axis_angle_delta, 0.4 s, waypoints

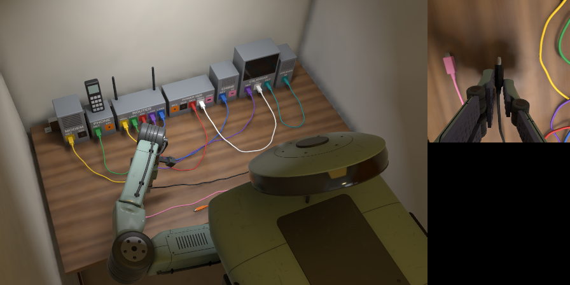R 566 231 869, 3 16 -99, 98 -19 0, 11. Base. Camera -213 396 2123, 54 -28 -79, -39 -92 6

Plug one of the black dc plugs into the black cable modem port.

position: 7.2 3.8 1.8; rotation: 0.02 -0.01 -1.00 23.7; gripper: 0.0
base: 0.0 0.0 0.0
